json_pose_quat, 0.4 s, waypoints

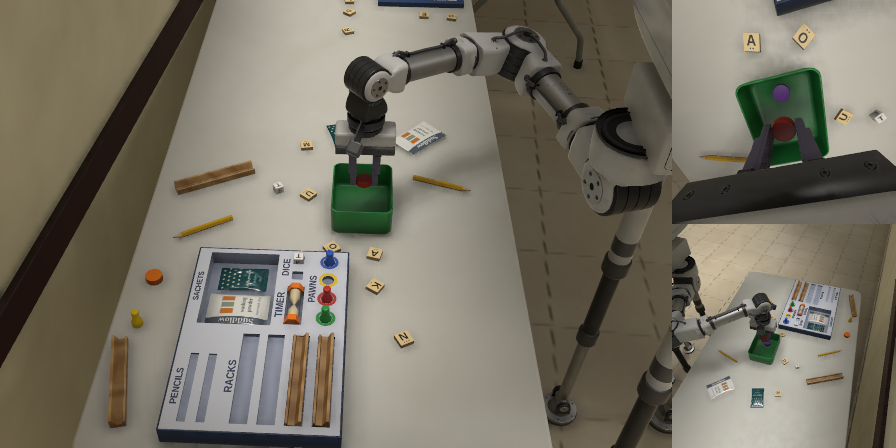R 675 -135 92, 0 1 -100, 100 -1 0, 31. Base. Camera 692 1018 1056, 2 -73 -69, -100 -4 1
{"arm": {"position": [0.675, -0.135, 0.092], "rotation": [0.003, -0.709, -0.705, -0.001], "gripper": 0.031}, "base": [0.000, 0.000, 0.000]}

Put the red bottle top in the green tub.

{"arm": {"position": [0.676, -0.143, 0.082], "rotation": [0.001, -0.709, -0.705, 0.000], "gripper": 0.028}}
